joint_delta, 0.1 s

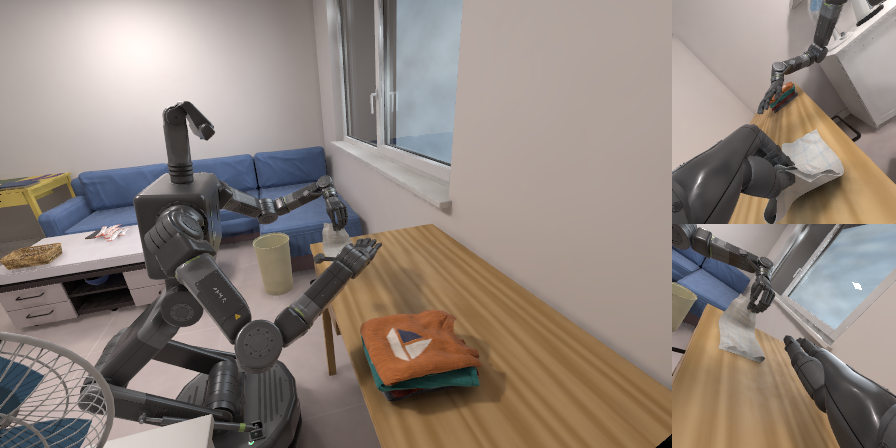R joints 44 42 -36 100 85 -49 -33, 538 -114 829, 22 38 -90, 45 78 44, 29, tips 55 104 74, 27 143 96, 4 153 102, -17 145 97, -40 123 85. L joints 51 35 -20 77 99 -91 -67, 529 207 846, 2 -37 -93, -4 93 -38, 0, tips 15 -36 125, 22 -50 125, 2 -49 126, -12 -47 122, -27 -48 110. Torso joints 207. Base. Camera 288 -955 1362, 19 90 -39, 97 -23 -7

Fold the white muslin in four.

R500500500500500500500499t500500501i500500501m500500500r499500500l500500500 L525490471513473491522500t503471487i497515493m502508496r500500500l500500500 B500500500
